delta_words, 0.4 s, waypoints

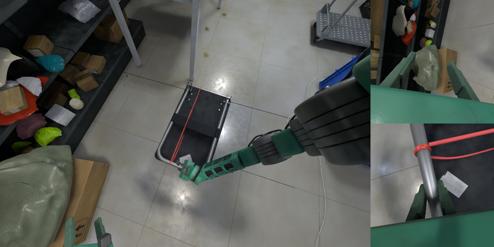R -37 996 73, -40 89 24, 37 -8 93, 25. L -311 516 -125, -61 50 62, 49 85 -20, 75. Base. Head -68 69. Camera 1213, 0 93 36, 100 0 0

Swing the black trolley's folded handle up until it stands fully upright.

R right 12 up 142 away 28 tipaway 3 tipright 1 close 24 L right 1 down 1 tipaway 0 B500500500
